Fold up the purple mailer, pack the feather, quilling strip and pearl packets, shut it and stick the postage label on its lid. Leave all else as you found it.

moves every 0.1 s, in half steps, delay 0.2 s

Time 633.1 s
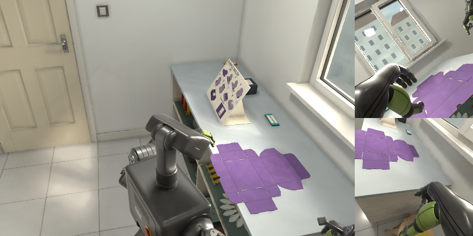C534 R634750419478597507543503590063t515493624i515598626m506543574r490540566l479539559e589718337 L539750552570571491430571510047t515484624i521422625m504422625r487422622l473420609e446764509

hold
hold
R498498501 L498498501
hold
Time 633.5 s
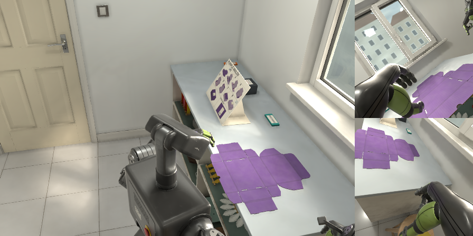C534 R634750419478597507543504590065t515492624i515600626m506543574r490540566l478539559e589718337 L539750552570571491430571510047t515484624i521422625m504422625r487422622l473420609e446764509

hold
hold
B501503500
B503510500
B505518501
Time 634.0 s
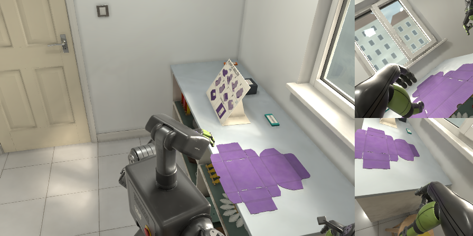C534 R634750419478597507543504590065t515492624i515600626m506543574r490540566l478539559e589718337 L539750552570570491430571510047t515484624i521422625m504422625r487422622l473420609e446764509

B508527501
B511535502
B513543502
B514549502
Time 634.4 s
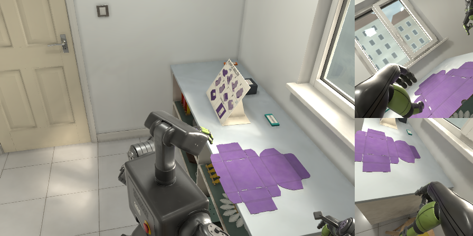C534 R632750426478597507543503590065t515492624i515600626m506543574r490540566l478539559e587718345 L537749559570571491430571510047t515484624i521422625m504422625r487422622l473420609e444764516

B516554502
B518558503
B518562503
B519564503
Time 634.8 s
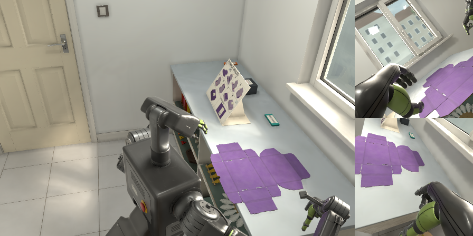C534 R627750449478597506543504590065t515492624i515600626m506543574r490540566l478539559e583718367 L531749581570571491430571509047t515484624i521422625m504422625r487422622l473420609e439764538

L496500502 B519565503
B519565503
B519564503
B518561503
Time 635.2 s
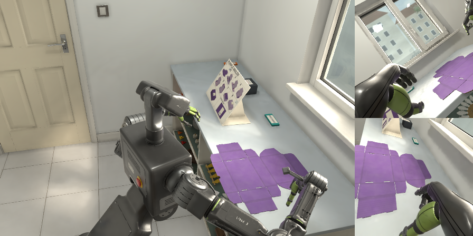C534 R620750479478597506542504591065t515492624i515600626m506543574r490540566l478539559e577718396 L523750610570571492430571508047t515484624i521422625m504422625r487422622l473420609e431764566

B517557502
B516552502
B514546502
B512540502
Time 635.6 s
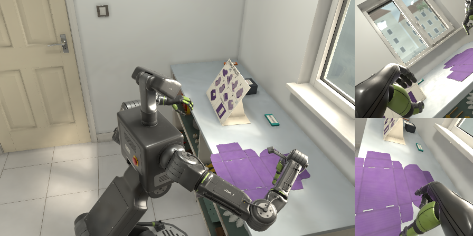C534 R613750508478597506541504591065t515492624i515600626m506543574r490540566l478539559e571718425 L515750639571570492430571508047t515484624i521422625m504422625r487422622l473420609e424764593

B510533502
B507524501
B504515501
B502507500
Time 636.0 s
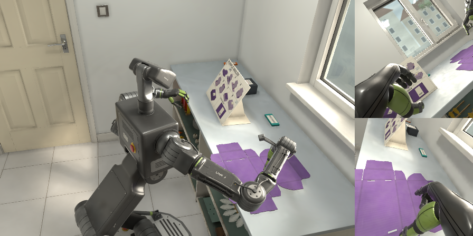C534 R609750527478597506540504591065t515492624i515600626m506543574r490540566l478539559e567718444 L510750657571570493430571507047t515484624i521422625m504422625r487422622l473420609e418764611

hold
hold
hold
hold
